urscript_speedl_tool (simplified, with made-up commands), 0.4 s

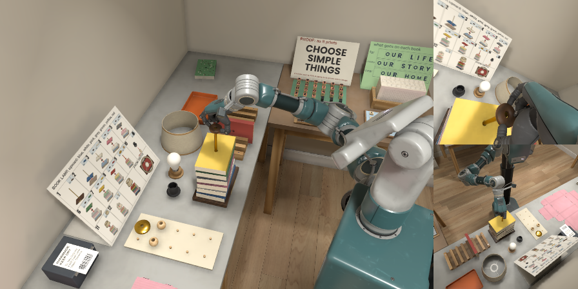R -15 765 872, 0 100 0, -81 0 59, 24, tips 17 20 107, 17 73 108, 7 45 65, -10 42 58, -22 41 52. Base. Camera 1054, -1 69 72, 100 1 0

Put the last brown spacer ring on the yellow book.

speedl(in_tool([0.004, 0.001, 0.020, 0.00, 0.28, 0.00]), a=5)
rq_move(232)
set_thumb([0.000, 0.000, 0.000])
set_index([0.000, 0.000, 0.000])
set_middle([0.000, 0.000, 0.000])
set_ring([0.000, 0.000, 0.000])
set_little([0.000, 0.000, 0.000])
set_base([0.000, 0.000, 0.000])
